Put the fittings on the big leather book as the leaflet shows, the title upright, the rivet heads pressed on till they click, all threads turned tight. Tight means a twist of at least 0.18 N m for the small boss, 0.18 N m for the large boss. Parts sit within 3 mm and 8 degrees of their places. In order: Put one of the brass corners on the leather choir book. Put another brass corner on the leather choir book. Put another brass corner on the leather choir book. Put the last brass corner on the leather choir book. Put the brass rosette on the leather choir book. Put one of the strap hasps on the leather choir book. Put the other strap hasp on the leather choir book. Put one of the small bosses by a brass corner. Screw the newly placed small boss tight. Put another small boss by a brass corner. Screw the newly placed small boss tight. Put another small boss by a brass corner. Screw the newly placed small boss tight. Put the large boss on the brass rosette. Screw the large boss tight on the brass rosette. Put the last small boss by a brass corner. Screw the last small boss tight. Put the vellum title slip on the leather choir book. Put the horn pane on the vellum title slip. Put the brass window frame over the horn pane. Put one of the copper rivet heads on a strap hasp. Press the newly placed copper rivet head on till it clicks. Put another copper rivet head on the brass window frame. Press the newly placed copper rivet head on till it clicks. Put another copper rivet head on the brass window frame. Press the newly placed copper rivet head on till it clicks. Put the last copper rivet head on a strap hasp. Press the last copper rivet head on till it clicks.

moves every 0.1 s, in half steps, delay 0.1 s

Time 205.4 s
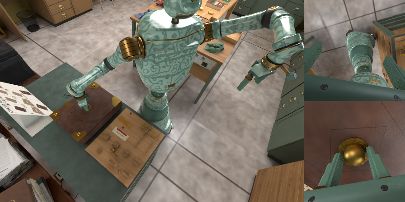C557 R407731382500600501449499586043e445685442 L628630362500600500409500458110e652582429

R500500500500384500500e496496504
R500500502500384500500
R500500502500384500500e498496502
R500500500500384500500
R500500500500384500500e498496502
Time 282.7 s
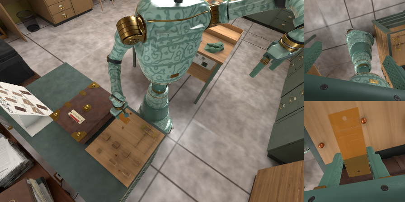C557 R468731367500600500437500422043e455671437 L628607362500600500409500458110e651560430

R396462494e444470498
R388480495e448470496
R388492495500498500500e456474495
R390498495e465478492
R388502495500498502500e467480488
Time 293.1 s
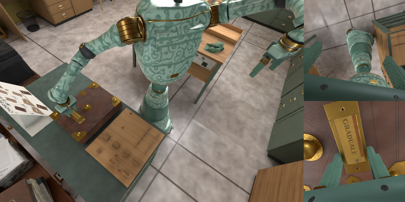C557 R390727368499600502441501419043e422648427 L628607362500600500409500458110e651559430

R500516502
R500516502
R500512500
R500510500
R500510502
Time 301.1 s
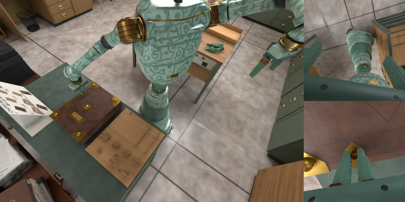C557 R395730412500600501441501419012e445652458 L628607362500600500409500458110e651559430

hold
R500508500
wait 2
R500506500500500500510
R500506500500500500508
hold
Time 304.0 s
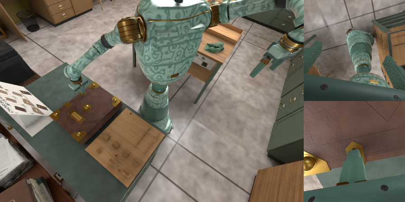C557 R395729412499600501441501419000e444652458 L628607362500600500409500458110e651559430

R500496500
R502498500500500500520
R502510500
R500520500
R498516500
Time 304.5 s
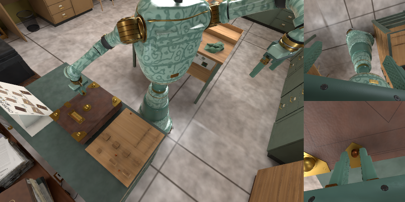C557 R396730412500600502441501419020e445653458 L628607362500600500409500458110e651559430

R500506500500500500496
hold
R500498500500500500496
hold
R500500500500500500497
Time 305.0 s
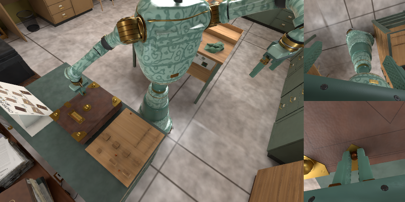C557 R395732412500600502441501419012e445654457 L628607362500600500409500458110e651559430

hold
R500498500500500500497
hold
R500494500
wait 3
R500496500500500500510
hold
hold
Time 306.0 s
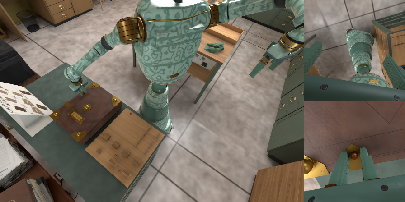C557 R395731411500600502441501419022e445653457 L627607362500600500409500458110e651559430

hold
R506486501500504500500
R517460496500510500500e510492519
R542446489500516500500e532504522
R577448481500520500500e548510524
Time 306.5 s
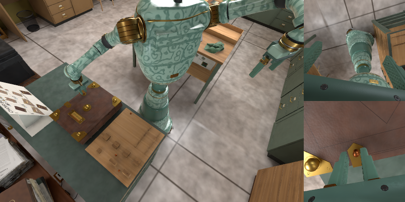C557 R398726411500600502437501422022e446652459 L627607362500600500409500458110e651560430

R604460474500524500507e551508526
R616476469500526498500e552510520
R619490467500526498500e557518511
R621498466500526498500e562526501
R621502468500526498500e567530496
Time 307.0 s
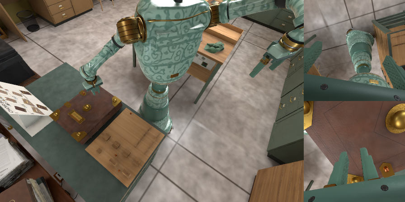C557 R426718403499600501421500438022e460655465 L628607362500600500409500458110e651559430

R621504466500526498500e559524495
R621504466500526498500e528506501
R621506468500526498500e512502501
R616516469500526498500e501508494
R614528469500526498500e504516484
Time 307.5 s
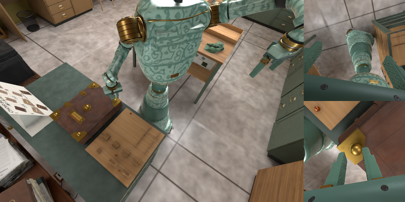C557 R458720394499600501409500459029e472660464 L628607362500600500409500458110e651559430

R606546472500524498500e507522477
R589570476498524498500e503524472
R562580485498522498500e507522475
R533574494500518498500e510516481
R512552497500512500500
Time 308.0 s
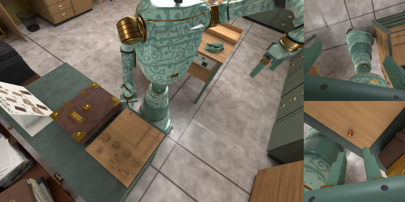C557 R481736389500600501402500480029e474665458 L628607362500600500409500458110e651560430

hold
R500504500
hold
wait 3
R498500502
hold
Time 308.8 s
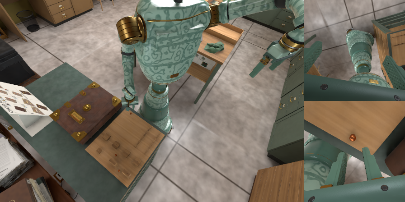C557 R482741388500600501401500484029e475667456 L628607362500600500409500458110e651559430

hold
hold
R502512484
R503524472
R503530474
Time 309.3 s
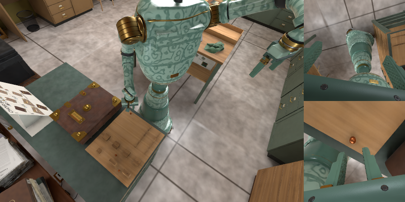C557 R482743386500600501401500484029e475667455 L628607362500600500409500458110e651559430

R502530484
R501530494
R500526500498500500471
R500514502
hold
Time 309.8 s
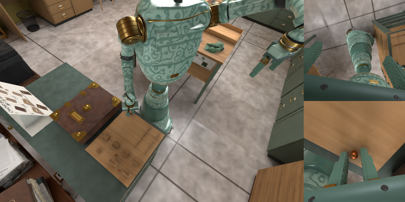C557 R482751384500600501401500484012e474671450 L628607362500600500409500458110e651559430

hold
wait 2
R496472500
R490442497
R469422490
R446416484
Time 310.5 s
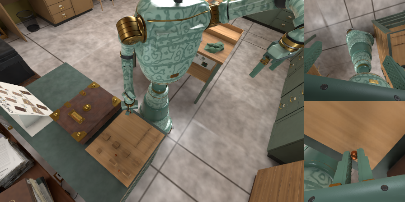C557 R481745383500600500401500484012e474670451 L628607362500600500409500458110e651559430

R418428476
R401448472502500500500
R391468467
R387480467
R385488467
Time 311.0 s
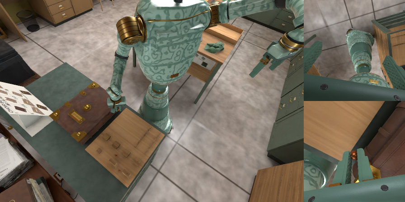C557 R460729377500600501401500484012e464670448 L628607362500600500409500458110e651559430

R387492467
R387494467e443492457
R385494467e447490456
R387494467e447486452
R393494469e451484452
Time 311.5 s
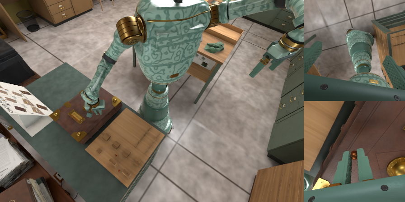C557 R432727369501600502401501484012e447667436 L628607362500600500409500458110e651560430

R410496474e461486457
R432496482e472490467
R463496490
hold
hold
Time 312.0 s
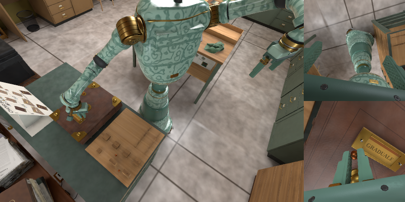C557 R408726361500600501401501484012e437664426 L627607362500600500409500458110e651560430

hold
hold
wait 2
R502502502
hold
hold
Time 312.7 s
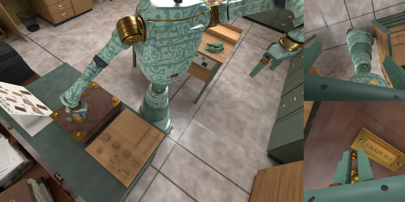C557 R408726361500600501401500484012e437664426 L628607362500600500409500458110e651560430

hold
R489498489
R480500478
R480508478
R489516487
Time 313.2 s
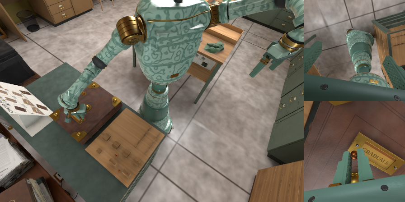C557 R406726359500600502401500484012e436664423 L628607362500600500409500458110e651560430

R495516495
R498514500
R500512500
R500510500
R500510500
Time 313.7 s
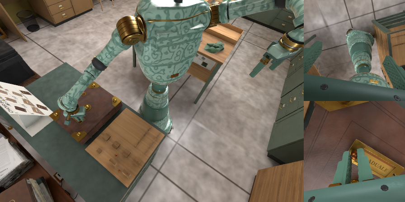C557 R405730357500600501401500484012e436664420 L628607362500600500409500458110e651560430

hold
hold
hold
R500506500500500500510
R500506500500500500508
R500504500
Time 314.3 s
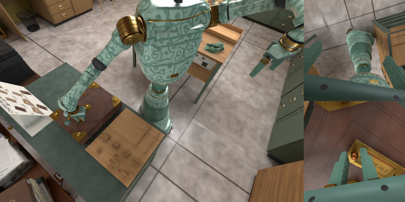C557 R405731357500600501401500484022e436664420 L628607362500600500409500458110e651560430

hold
R502488502
R500470502
R500468500
R500486500
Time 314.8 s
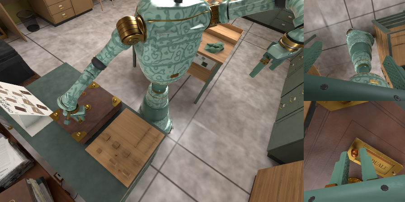C557 R405727357499600501401500484020e436664421 L628607362500600500409500458110e651560430

R500500500500500498480
R500502500
R500500500500500500500
hold
R500502502
R500508502
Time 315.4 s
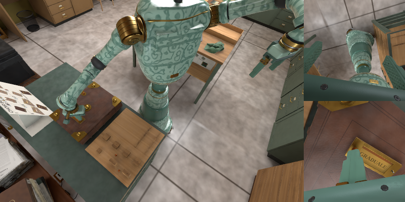C557 R405727357500600501401500484000e435663421 L628607362500600500409500458110e651560430

R500510500
R500512500
R500516500
R500520502
R500518502
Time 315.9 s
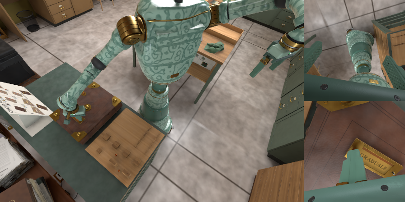C557 R405728357500600501401500484000e436664420 L628607362500600500409500458110e651560430

R500516500
R500516500
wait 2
R500506500
R500496500
hold
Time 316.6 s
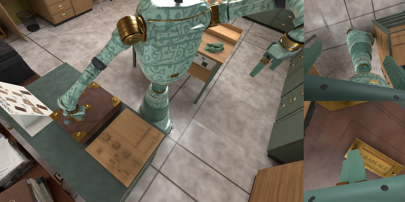C557 R405729357500600501401500484000e436664421 L628607362500600500409500458110e651560430

R500498500500500500520
R502510500
R500520500e511508493
R500516500
R500504500500500500496
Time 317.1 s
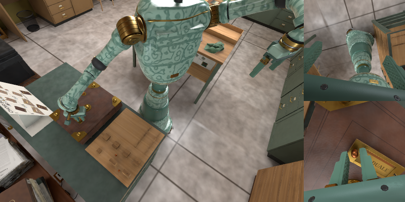C557 R405731357500600502401500484020e436664420 L628607362500600500409500458110e651559430

R500500502
hold
R500500500500500500496
hold
R500500500500500500497
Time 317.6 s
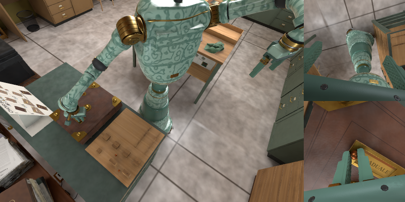C557 R405731357500600502401500484013e437665420 L628607362500600500409500458110e651559430

hold
R500500500500500500497
hold
R500496500
R500494500
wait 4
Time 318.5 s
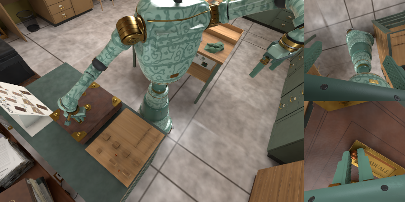C557 R405731357500600502401500484013e437665420 L627607362500600500409500458110e651559430

R500496500500500500510
R500496500500500500509
hold
hold
R502496500
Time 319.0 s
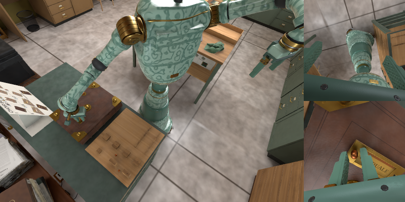C557 R405730357500600502401500484022e437665420 L628607362500600500409500458110e651559430

R511476493
R526456481
R557462458
R584484437500500500507
R595508426e530526449
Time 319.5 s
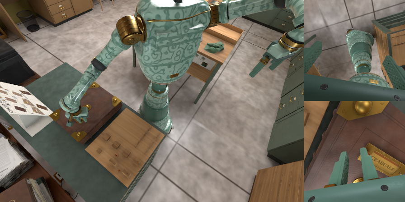C557 R411724353500600502401500484022e436664419 L627607362500600500409500458110e651559430

R595524426e539528442
R595532428e543526439
R595534428
R595536430
R593536430
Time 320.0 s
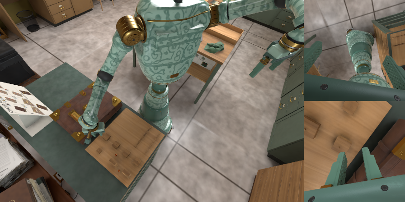C557 R439731331500600502401500484029e446671403 L627607362500600500409500458110e651560430

R593536428
R590536432
R577530444
R557522458
R531510477
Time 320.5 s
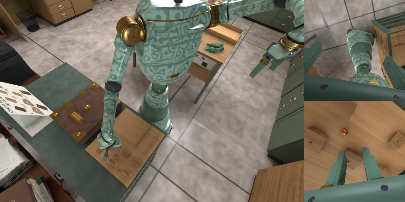C557 R462741314500600502401500484029e460672385 L628607362500600500409500458110e651559430

hold
hold
hold
R500514486
R501528474
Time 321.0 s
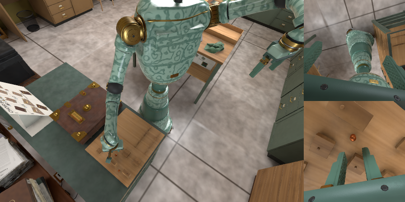C557 R465742312500600502401500484029e463672382 L627607362500600500409500458110e651560430

R503532476
R501530488498500500500
R500528496
R498524500498500500471
R500514500
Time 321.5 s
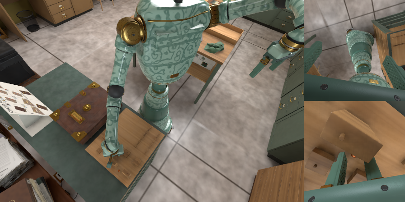C557 R465750308500600501401500484029e465669374 L628607362500600500409500458110e651560430

R500504500
hold
hold
hold
R495474505
R486446513
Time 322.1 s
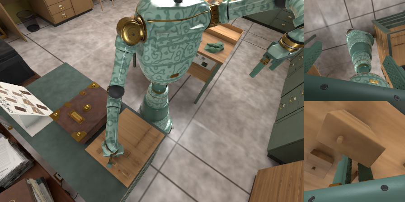C557 R465751308500600501401500484012e466669374 L628607362500600500409500458110e651560430

R462432530
R440432549
R422444563
R414458569
R411468572e452496565
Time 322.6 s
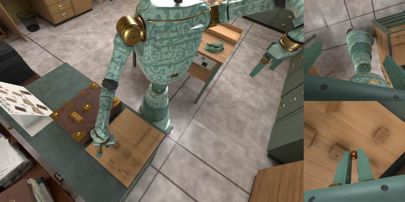C557 R451735319500600500401500484012e455672388 L628607362500600500409500458110e651560430

R409474572502500500500e456492565
R409478574e456488565
R409478574
R409480574
R409480574
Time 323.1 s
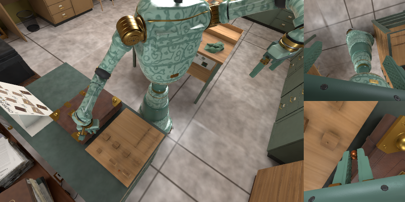C557 R427728338500600501401500484012e443669406 L628607362500600500409500458110e651560430

R411480572
R411480572e474478547
R409482574e479478544
R411486574e480476538
R411492572e480476532
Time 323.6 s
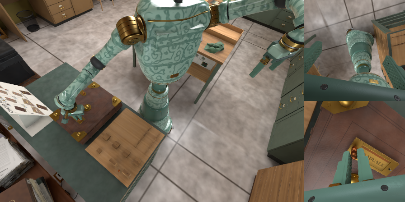C557 R402723358501600501401501484012e434663421 L628607362500600500409500458110e651560430

R414500569e483480524
R433514555e491490511
R458524535
R480520518
hold
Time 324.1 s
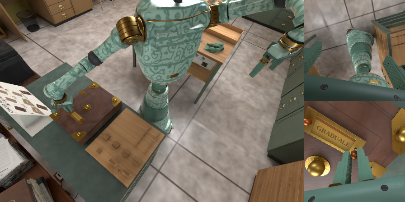C557 R385725372501600501401501484012e431659425 L627607362500600500409500458110e651559430

hold
hold
R502510500
R500520500
R500518500
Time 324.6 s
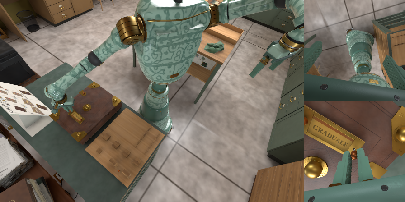C557 R385727372500600501401501484012e431659425 L628607362500600500409500458110e651559430

R500512500
R502512500
R500512500
R500510500
hold
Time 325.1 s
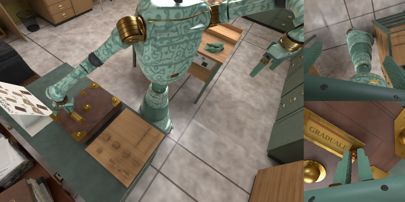C557 R384730372500600501401500484012e431660424 L628607362500600500409500458110e651559430

hold
R500508500500500500510
R500508500500500500508
R500504500
hold
R502486502
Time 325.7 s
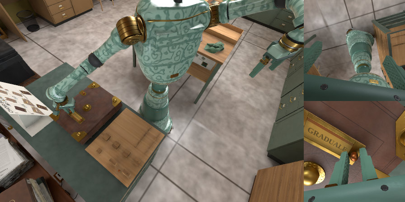C557 R384731372500600501401500484020e432660423 L627607362500600500409500458110e651560430

R500468500
R500468500
hold
R500498500500500500480
hold
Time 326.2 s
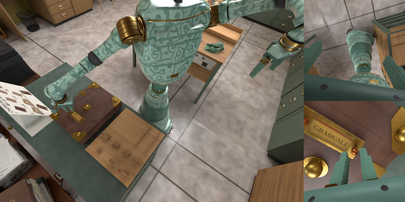C557 R385726372500600501401500484020e431659425 L628607362500600500409500458110e651559430

hold
hold
R500502500
R500508500
R500512500
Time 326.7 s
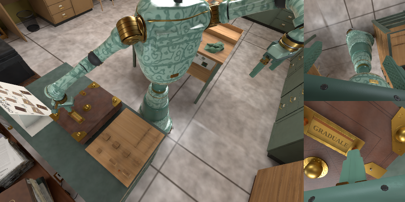C557 R385727372500600501401500484000e431659425 L628607362500600500409500458110e651559430

R500512500
R500516502
R500520502
R502520502
R500516502
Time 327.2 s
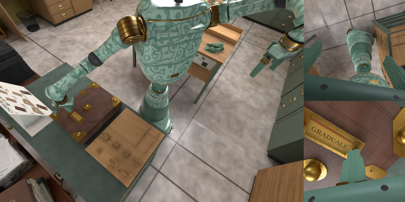C557 R385728372499600501401500484000e431659424 L628607362500600500409500458110e651559430

hold
hold
R500506500
R500498500
R500496500
R500498502500500500520
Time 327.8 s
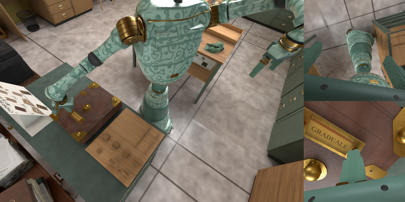C557 R384728372500600501401500484000e431659424 L627607362500600500409500458110e651560430

R502510502
R502520500
R500516498
R498506500500500500496
hold
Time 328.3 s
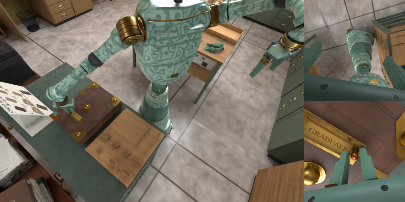C557 R385731372500600501401500484019e431660423 L627607362500600500409500458110e651559430

R502498502500500500496
hold
R500500500500500500497
hold
R500498500500500500497
hold
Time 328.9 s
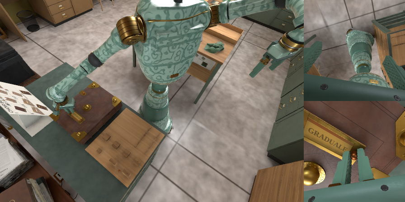C557 R385731372500600501401500484013e431660423 L628607362500600500409500458110e651559430

R500494502
hold
hold
hold
R500496500500500500510
R502496500500500500509
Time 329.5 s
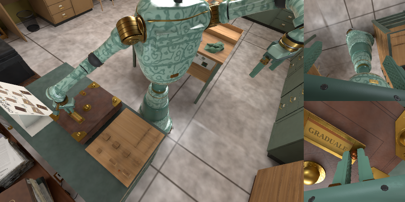C557 R384731372500600501401500484013e431660424 L627607362500600500409500458110e651559430

R502498500
hold
R504486496500498500500
R511460489500490500500
R529442473500482500500e495494505
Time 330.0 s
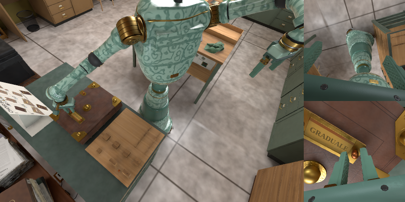C557 R385729372500600501401500483022e431659424 L627607362500600500409500458110e651559430

R552440450500478500500
R571450430500474500507
R582466419502472498500
R585478413500472498500
R587484413500472498500e500508444
